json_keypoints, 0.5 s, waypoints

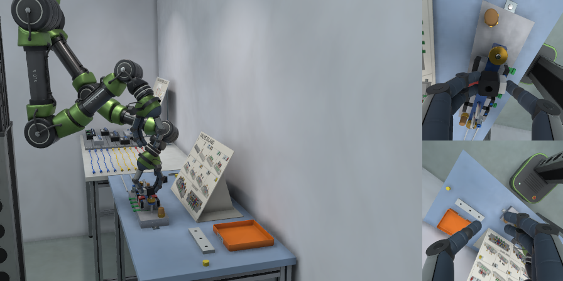R 398 -360 1144, 0 0 -100, -70 71 0, 35, tips 0 -26 146, 12 26 146, -12 26 147. L 427 -124 913, -3 14 -99, -97 -23 0, 36, tips 0 27 145, 12 -26 146, -12 -26 146. Base. Camera 174 -1782 1453, 29 94 -21, 96 -29 0
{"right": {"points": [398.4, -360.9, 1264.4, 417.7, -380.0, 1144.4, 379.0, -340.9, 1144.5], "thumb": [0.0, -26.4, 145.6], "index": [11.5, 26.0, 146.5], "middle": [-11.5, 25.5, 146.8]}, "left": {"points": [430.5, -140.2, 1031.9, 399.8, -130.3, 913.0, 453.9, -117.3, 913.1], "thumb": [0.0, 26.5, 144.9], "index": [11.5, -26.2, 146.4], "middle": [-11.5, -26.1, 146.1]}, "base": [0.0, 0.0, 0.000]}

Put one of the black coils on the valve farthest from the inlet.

{"right": {"points": [398.7, -359.9, 1264.7, 417.7, -379.6, 1144.6, 378.7, -340.3, 1144.7], "thumb": [0.0, -26.3, 145.7], "index": [11.5, 25.8, 147.2], "middle": [-11.5, 25.6, 146.8]}, "left": {"points": [426.0, -139.6, 1017.9, 405.4, -122.7, 899.0, 446.7, -122.7, 899.1], "thumb": [0.0, 11.5, 140.3], "index": [11.5, -12.6, 142.7], "middle": [-11.5, -13.7, 143.3]}, "base": [0.0, -0.4, 0.000]}
